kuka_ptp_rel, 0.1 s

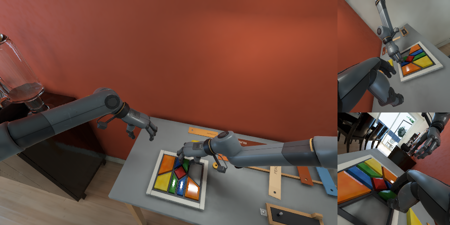R joints 66 57 -110 96 -6 12 66, 482 -57 36, 5 16 -99, 19 97 16, 18, tips 17 29 123, 25 64 125, 6 64 124, -14 42 56. L joints 44 63 -50 109 98 -60 -45, 521 137 155, 0 -1 -100, -5 100 -1, 59, tips 16 -9 123, 27 -84 125, 6 -84 125, -13 -40 66. Torso joints 724. Base. Camera 132 4 683, 71 4 -70, 5 -100 0

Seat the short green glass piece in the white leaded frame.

R: PTP_REL {A1 0.06, A2 0.16, A3 -0.04, A4 0.22, A5 -0.04, A6 -0.05, A7 0.03}
R: GRIP(16.6)
R: SET_thumb({thumb_x 0.1, thumb_y -5.1, thumb_z 1.0})
R: SET_index({index_x 0.0, index_y 3.1, index_z 1.0})
R: SET_middle({middle_x 0.0, middle_y 3.1, middle_z 1.1})
